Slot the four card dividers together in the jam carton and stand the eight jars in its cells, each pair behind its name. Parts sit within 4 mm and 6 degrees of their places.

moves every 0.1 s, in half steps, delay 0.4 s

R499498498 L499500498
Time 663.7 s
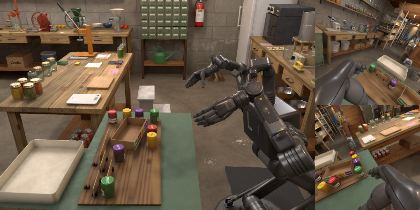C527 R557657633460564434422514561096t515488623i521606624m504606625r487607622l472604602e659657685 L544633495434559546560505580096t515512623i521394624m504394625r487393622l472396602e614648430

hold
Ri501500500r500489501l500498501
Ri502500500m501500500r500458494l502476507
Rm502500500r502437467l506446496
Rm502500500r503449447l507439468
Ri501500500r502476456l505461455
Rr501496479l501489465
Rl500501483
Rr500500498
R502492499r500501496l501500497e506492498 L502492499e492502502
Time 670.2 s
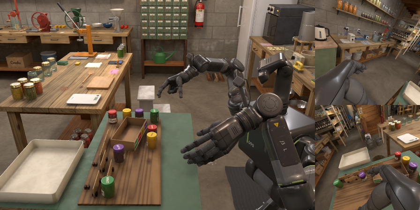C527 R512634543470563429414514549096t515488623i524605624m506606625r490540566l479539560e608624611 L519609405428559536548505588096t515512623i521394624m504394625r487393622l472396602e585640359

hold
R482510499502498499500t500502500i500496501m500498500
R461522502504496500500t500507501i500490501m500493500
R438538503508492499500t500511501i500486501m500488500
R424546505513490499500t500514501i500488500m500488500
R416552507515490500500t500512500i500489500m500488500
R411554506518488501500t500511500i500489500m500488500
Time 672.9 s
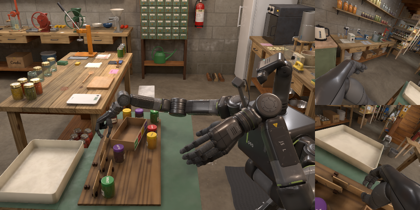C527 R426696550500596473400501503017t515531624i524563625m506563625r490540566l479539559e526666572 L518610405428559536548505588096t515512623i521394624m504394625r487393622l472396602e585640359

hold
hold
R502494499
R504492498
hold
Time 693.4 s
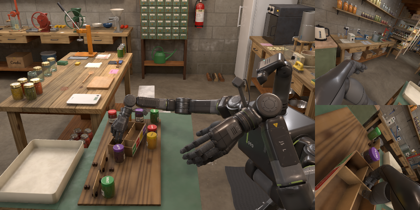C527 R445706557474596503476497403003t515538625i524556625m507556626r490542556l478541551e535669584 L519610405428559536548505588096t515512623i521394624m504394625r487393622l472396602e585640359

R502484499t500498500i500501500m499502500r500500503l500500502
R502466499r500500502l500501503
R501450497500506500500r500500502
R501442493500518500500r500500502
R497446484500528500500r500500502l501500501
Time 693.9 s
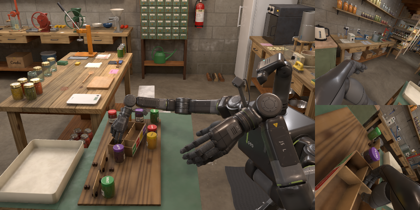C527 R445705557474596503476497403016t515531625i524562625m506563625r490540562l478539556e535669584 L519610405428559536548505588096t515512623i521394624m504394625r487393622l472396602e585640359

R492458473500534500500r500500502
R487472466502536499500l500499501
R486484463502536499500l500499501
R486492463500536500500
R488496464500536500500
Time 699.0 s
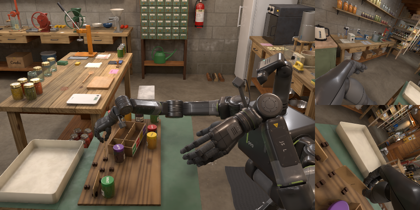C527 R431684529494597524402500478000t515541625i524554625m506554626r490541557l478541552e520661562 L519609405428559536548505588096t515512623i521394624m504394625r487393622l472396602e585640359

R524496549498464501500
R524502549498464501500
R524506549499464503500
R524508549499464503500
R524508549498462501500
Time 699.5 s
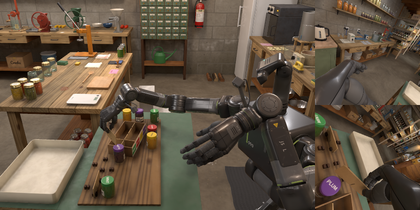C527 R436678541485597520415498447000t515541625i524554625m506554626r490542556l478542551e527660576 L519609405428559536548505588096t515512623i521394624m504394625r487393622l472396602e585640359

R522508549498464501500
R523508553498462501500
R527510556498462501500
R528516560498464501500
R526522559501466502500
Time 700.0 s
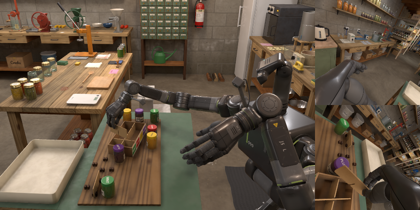C527 R441680554478597513437496422000t515541625i524554625m506554626r490542556l478542551e534661585 L519609405428559536548505588096t515512623i521394624m504394625r487393622l472396602e585640359

R522526545501472502500
R515528528500482500500
R508518514500492500500
hold
hold
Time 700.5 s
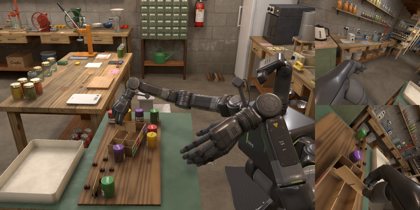C527 R447684568474597503466494406000t515541625i524554625m506554626r490542556l478542551e537661589 L519609405428559536548505588096t515512623i521394624m504394625r487393622l472396602e585640359

hold
R504504498507498501500
R504514498512496501500e504498505
R501518497
R502516499503500501500
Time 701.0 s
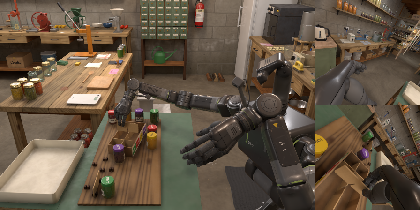C527 R449688572474596501474494404000t515541625i524554625m506554626r490542556l478542551e538662589 L519610405428559536548505588096t515512623i521394624m504394625r487393622l472396602e585640359

R504518498
R504520498
R502522499
R502524499
R504526498
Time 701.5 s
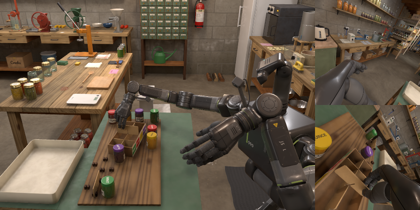C527 R449693573473596506476499403000t515541625i524554625m506554626r490542556l478542551e538662590 L519610405428559536548505588096t515512623i521394624m504394625r487393622l472396602e585640359

R504522498
R502512499
R502502499i497493497m500491495r500501500
hold
hold
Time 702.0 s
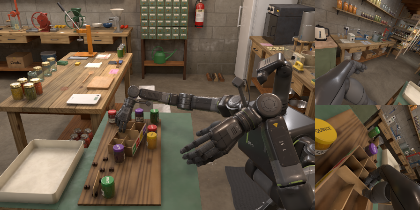C527 R449700573473596506476499403000t515541625i524554625m506554626r490542556l478542551e539665590 L519610405428559536548505588096t515512623i521394624m504394625r487393622l472396602e585640359

R504508498
R504518498
R502522499
R501516497t502512496i500495498m499494497
Rt501504499i500498500m499498499
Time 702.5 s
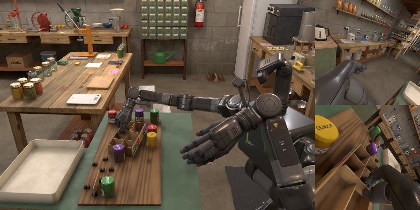C527 R449701573473596506476499403000t515540625i523554625m507553625r490543556l478542551e540666590 L519609405428559536548505588096t515512623i521394624m504394625r487393622l472396602e585640359

Rt500499500i500501500m500501500
Rt500499500i499501500m500501500
Rt500498500i499502500m501502500
R502498499t500498500i500503500m500502500
Rt500494500i500506500m500506500r500499501l500499501
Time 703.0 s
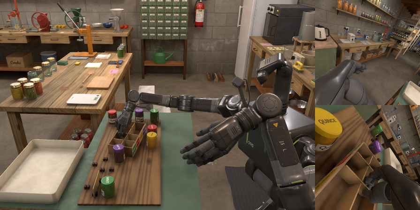C527 R449705572472596506476499403000t515540625i523555625m507554626r490543556l478542551e540667590 L519609405428559536548505588096t515512623i521394624m504394625r487393622l472396602e585640359

Rt500493500i501507500m499507500r500500503l501498503
Ri501504500r500499504l501498505
Rr500497504l500499504
R503486501i500501500r500497504
R503464501i500501500r500498504l500500502
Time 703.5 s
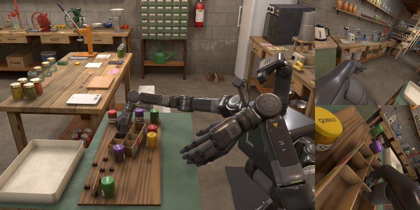C527 R449706572473596506476499403009t515535625i523559625m507558626r490542557l478541552e540668590 L518610405428559536548505588096t515512623i521394624m504394625r487393622l472396602e585640359

R500440496497504499500r500500502
R498420486494512496500r500500502l501500502
R493420464490520493500r500500502
R487438436487526490500l500500502
R481466412486530489500r500501501
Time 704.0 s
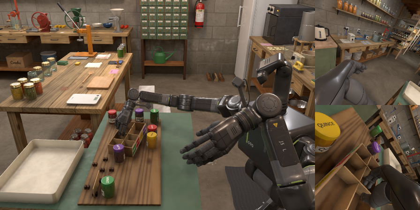C527 R449701573473596506475499403017t515531625i523563625m507563626r490539563l478539557e540667590 L519610405428559536548505588096t515512623i521394624m504394625r487393622l472396602e585640359

R480488406484532488500r500501501e481506478
R480498410484532488500e483506477
R482500414484534488500
R483500416482534488500
R484502420482534488500
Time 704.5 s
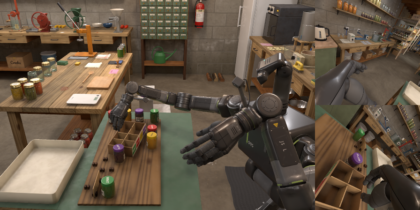C527 R445687558481598500455492411017t515531625i524563625m507563626r490540566l478539559e536663587 L519610405428559536548505588096t515512623i521394624m504394625r487393622l472396602e585640359

R483502422484532488500
R483500422484532488500
R483500422484534488500
R484500424484534488500
R485500421482534488500
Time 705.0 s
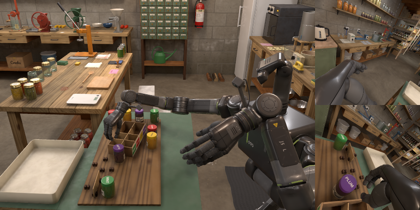C527 R440688536492599488429486431017t515531625i524563625m507563626r490540566l478539559e531666580 L519610405428559536548505588096t515512623i521394624m504394625r487393622l472396602e585640359

R485500421483534490500
R483502418484534488500
R483502416484534488500
R482502414484532488500e479500443
R482504410484532488500e476496436
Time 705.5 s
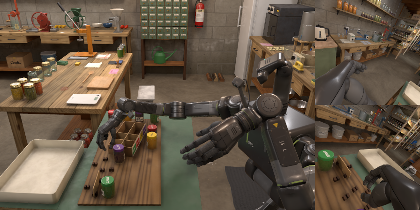C527 R436689515498597474411487457017t515531625i524563625m507563626r490540566l478539559e526668570 L519610405428559536548505588096t515512623i521394624m504394625r487393622l472396602e585640359

R482508410484532489500
R486516408484530489500
R490526422488524492500
R493530444491518495500
R498526470497510497500
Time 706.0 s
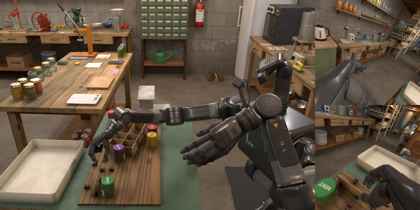C527 R430691491500592461401494487017t515531625i524563625m507563626r490540566l478539559e520669555 L519610405428559536548505588096t515512623i521394624m504394625r487393622l472396602e585640359

R500514489497504499500
hold
hold
hold
hold
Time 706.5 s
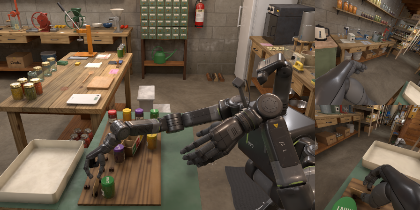C527 R428697475498589454400500504017t515531625i524563625m507563626r490540566l478539559e518671541 L519610404428559536548505588096t515512623i521394624m504394625r487393622l472396602e585640359

hold
R503498503
hold
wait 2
R500510496
R500522489
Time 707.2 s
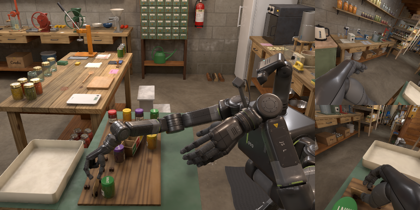C527 R428698476498588453400500504017t515531625i524563625m507563626r490540566l478539559e518671540 L519610404428559536548505588096t515512623i521394624m504394625r487393622l472396602e585640359

R500528485
R500526485t500505499i500498500m500496499
R502524486t500507499i500496500m500494499
R503520488m500494500
R502512495t500504500i500496500m500495500
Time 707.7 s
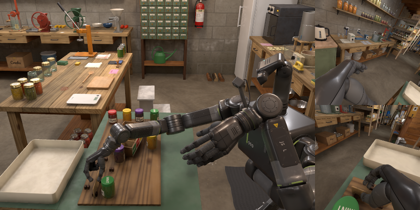C527 R427701474498588453400500504017t515531625i524563625m507563626r490540566l478539559e518672539 L519610404428559536548505588096t515512623i521394624m504394625r487393622l472396602e585640359

R502504499t500503500i500496500m500495500
Rt500503500i500496500m500495500
Rt500504500i500495500m500495500
Rt500499500i500495500m499500500
Ri500495500
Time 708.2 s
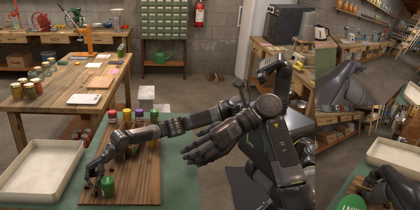C527 R427707471498588453400500504004t515538624i524559625m507555625r490540566l478539559e519674536 L519610404428559536548505588096t515512623i521394624m504394625r487393622l472396602e585640359

Rt501506498i499499499m499495498
Rt501514496i499498498m500492497r500500497l501500498
Rt502518494i499496497m500491496
Rt501516495i499495498r500500497l501500497
R503494501t501514495r500500497
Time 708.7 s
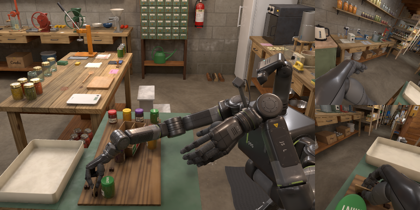C527 R427706471498588453400500504001t515537625i524553626m506554626r490540566l478539559e519674536 L519610404428559536548505588096t515512623i521394624m504394625r487393622l472396602e585640359

R503476501l501500498
R503454501500502500500r500500497l500500498
R503430503500508500500
R505416507502514499500m498491495r500500497l500500498
R507408516502520499500e490460511
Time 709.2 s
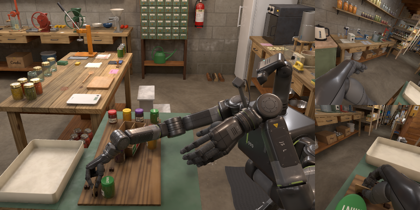C527 R427706471498588453400500504000t515540624i524553625m507553626r490540562l479539556e519674536 L519610404428559536548505588096t515512623i521394624m504394625r487393622l472396602e585640359

R509410531500526500500r499501497l500501498e492462521
R515422554501530502500
R521438572501534502500
R523460586502536499500r500501499l500501499
R522480591502536499500
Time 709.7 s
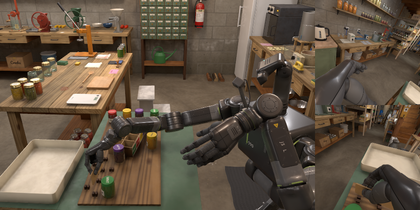C527 R428685474491589454402500518000t515540624i524554625m506552626r490540558l479540553e516666539 L519610404428559536548505588096t515512623i521394624m504394625r487393622l472396602e585640359

R523496588503538501500
R523504586503538501500r500502499l500501499
R524508584502536499500
R523506582500536500500e515504544
R522506580503538501500
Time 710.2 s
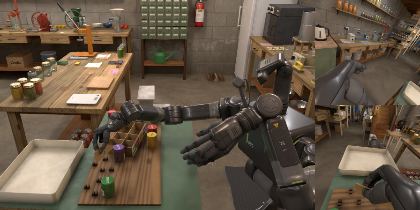C527 R432675494478589460411498546000t515540624i524554625m506552626r490541557l478541552e518665550 L519610405428559536548505588096t515512623i521394624m504394625r487393622l472396602e585640359

R520506581503538501500
R521506578502536499500
R520506576502536499500
R520506576503538501500
R521506578503538501500
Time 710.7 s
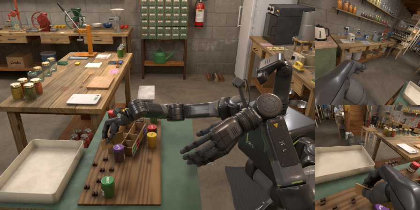C527 R437677516465589471432497573000t515540624i524554625m506552626r490543556l478542551e522667562 L519610405428559536548505588096t515512623i521394624m504394625r487393622l472396602e585640359

R521504578501538502500e514496527
R522504580500538500500
R521504583502536499500
R522506584502538499500
R523506586503538501500
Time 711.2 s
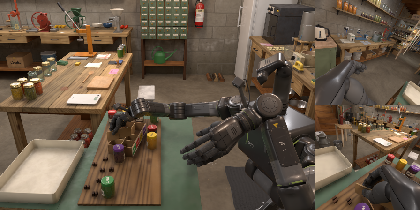C527 R442679537457589486460495592000t515540624i524554625m506552626r490543556l478542551e526669570 L519610405428559536548505588096t515512623i521394624m504394625r487393622l472396602e585640359

R522508591503538501500
R522506595503536501500
R524508599503536501500e518492531
R524510594503532501500
R522514584500528500500
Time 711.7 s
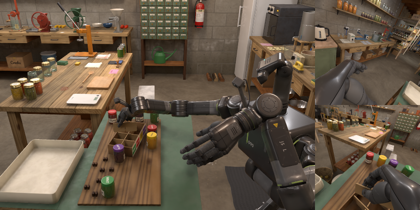C527 R448682563454589504497494600000t515540624i524554625m506552626r490543556l478542551e531669578 L519610405428559536548505588096t515512623i521394624m504394625r487393622l472396602e585640359

R515522559500520500500
R510526537500512500500t500514495
R506516515
R505504502502502499500
R504496498
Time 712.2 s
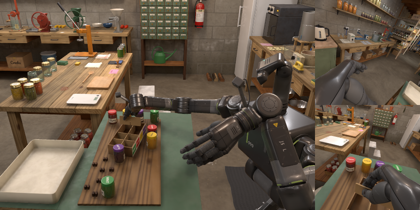C527 R453685585456589516522494597000t515540624i524554625m506552626r490543556l478542551e535668584 L519609405428559536548505588096t515512623i521394624m504394625r487393622l472396602e585640359

hold
hold
hold
R503496497
hold
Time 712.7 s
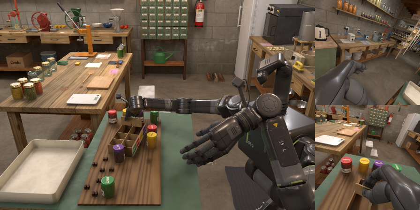C527 R453689588457589518526493596000t515540624i524554625m506552626r490543556l478542551e536669586 L519610405428559536548505588096t515512623i521394624m504394625r487393622l472396602e585640359

hold
R501496497
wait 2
R501506497501494502500
R501514497503490503500
R502518499
R502516499
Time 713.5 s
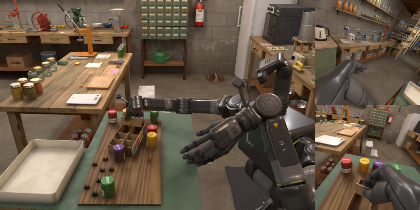C527 R453688588457589518526493596000t515540624i524554625m506552626r490543556l478542551e536669585 L519610405428559536548505588096t515512623i521394624m504394625r487393622l472396602e585640359

R501518497
R501520497
R502522499
R504524500
R504526500
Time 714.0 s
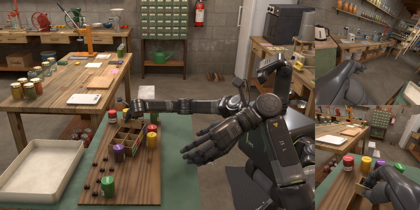C527 R453693588455588518522492597000t515540624i524554625m506552626r490543556l478542551e538671587 L519609405428559536548505588096t515512623i521394624m504394625r487393622l472396602e585640359

R502522499
R502512499
hold
Rt499513495i499495498m499491495
hold
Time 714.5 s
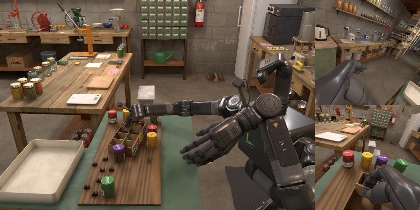C527 R453700588455588518522492597000t515540624i523554625m506552626r490543556l478542551e539673587 L519610405428559536548505588096t515512623i521394624m504394625r487393622l472396602e585640359

R504498498
R504508498
R502518499e503500501
R502522499
R502516499t500510497i499496499m501493497
Rt500503499i500499500m500498499
Rt500499500i500501500m500501500
